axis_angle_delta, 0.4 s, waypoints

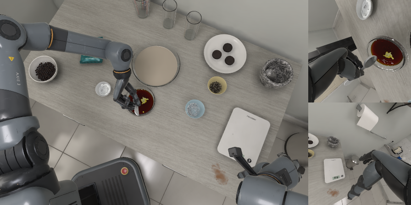R 618 4 406, 0 0 -100, 100 0 0, 96, tips 17 -13 122, 29 106 123, 6 107 125, -18 107 121. L 353 343 138, 42 -74 -52, 86 15 48, 0, tips 17 -40 124, 24 -56 124, 6 -53 123, -14 -43 57. Camera 364 108 1053, 6 23 -97, 95 -32 -1

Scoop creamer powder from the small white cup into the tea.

right position: 0.0 0.0 0.0
left position: 2.4 -0.3 -0.7; rotation: 0.18 0.96 0.22 17.8; thumb: 0.1 -1.2 -0.4; index: 0.0 0.6 -0.2; middle: 0.0 0.6 -0.3; ring: 0.0 0.0 0.0
